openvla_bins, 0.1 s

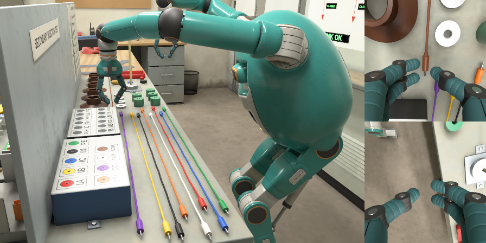R -75 -302 1482, 1 94 34, -100 3 -6, 16, tips 0 -17 145, 12 16 147, -12 16 147. L -258 -82 1202, 0 94 35, 97 -8 22, 14, tips 0 16 145, 12 -15 146, -12 -15 146. Base. Camera 1189, 1 -94 -34

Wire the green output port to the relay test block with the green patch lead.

128 128 128 128 128 128 33 128 128 128 128 128 128 128 128 128 128 133 130 128 128 128 24 128 130 129 128 127 128 128 127 128 128 128 128
